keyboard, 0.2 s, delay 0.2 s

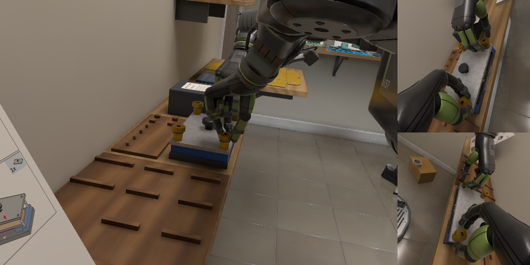R 116 255 856, 1 100 -1, -44 0 -90, 36, tips 15 21 124, 24 72 126, 6 72 126, -10 40 66, -22 40 59. L 86 254 682, 0 100 1, 55 1 -84, 14, tips 15 -32 124, 23 -56 124, 8 -65 125, -10 -43 56, -22 -42 51. Base. Camera 327, 3 35 93, 100 -10 0

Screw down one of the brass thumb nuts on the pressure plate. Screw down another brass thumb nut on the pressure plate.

L> a1 e4 z17 thumb 0 7 0 index 0 -10 1 middle 0 -8 0 ring 0 2 3 little -1 0 1
